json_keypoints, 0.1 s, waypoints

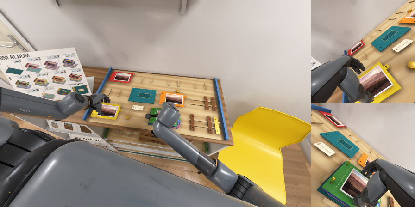R 439 74 48, 0 0 -100, 99 16 0, 67, tips 17 5 124, 27 88 125, 6 89 125, -16 89 121. L 368 425 60, 0 0 -100, -98 -19 0, 67, tips 17 -5 124, 27 -89 125, 6 -88 125, -16 -88 121. Base. Head 19 56. Camera 117 23 645, 53 18 -83, 32 -95 0
{"right": {"points": [439.0, 74.1, 167.8, 396.0, 66.5, 47.9, 482.0, 80.7, 47.8], "thumb": [16.9, 4.8, 123.8], "index": [27.4, 88.4, 124.6], "middle": [5.6, 88.5, 124.6], "ring": [-16.3, 88.5, 121.2]}, "left": {"points": [368.3, 425.0, 180.3, 325.3, 416.8, 60.4, 410.9, 433.5, 60.3], "thumb": [16.5, -4.7, 123.8], "index": [27.4, -88.8, 125.0], "middle": [5.6, -88.1, 124.6], "ring": [-16.3, -88.3, 121.1]}, "base": [0.0, 0.0, 0.000], "head": [0.324, 0.980]}

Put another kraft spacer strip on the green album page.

{"right": {"points": [439.4, 74.0, 169.7, 396.0, 66.4, 49.9, 482.1, 81.0, 49.6], "thumb": [17.1, 4.3, 123.8], "index": [27.8, 89.1, 124.6], "middle": [5.6, 87.9, 124.5], "ring": [-16.4, 88.7, 121.2]}, "left": {"points": [368.6, 426.0, 181.1, 325.2, 417.3, 61.3, 411.0, 434.2, 61.0], "thumb": [16.9, -5.0, 123.8], "index": [27.3, -88.5, 125.0], "middle": [5.6, -88.3, 124.6], "ring": [-16.5, -88.5, 121.1]}, "head": [0.327, 0.979]}
